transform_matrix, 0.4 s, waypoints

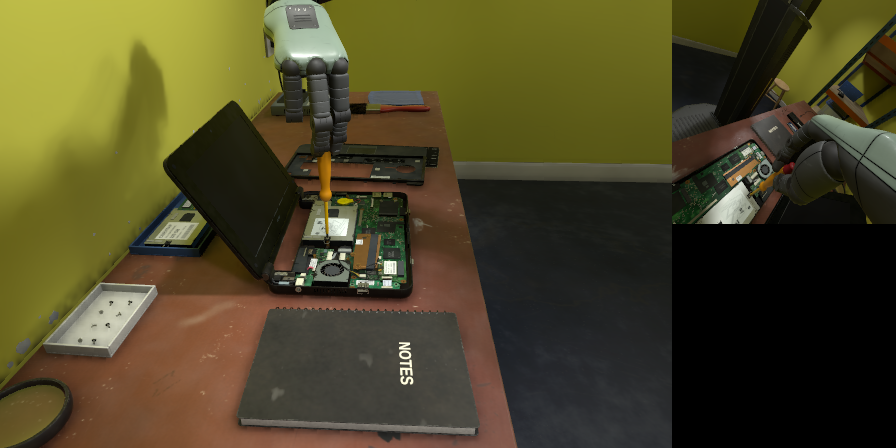R 277 475 161, -6 0 -100, -94 -34 6, 3, tips 19 45 148, 31 65 149, 8 70 150, -14 52 67. Camera -289 379 359, 86 13 -49, 13 -99 -4
matrix: 0.339 -0.939 -0.062 0.277 -0.941 -0.339 -0.002 0.475 -0.019 0.058 -0.998 0.161; gripper: 0.003; thumb: 0.019 0.045 0.148; index: 0.031 0.065 0.149; middle: 0.008 0.070 0.150; ring: -0.014 0.052 0.067

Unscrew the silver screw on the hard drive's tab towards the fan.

matrix: 0.339 -0.939 -0.058 0.277 -0.941 -0.340 -0.007 0.474 -0.014 0.057 -0.998 0.164; gripper: 0.000; thumb: 0.022 0.062 0.142; index: 0.028 0.057 0.147; middle: 0.007 0.058 0.144; ring: -0.014 0.051 0.068
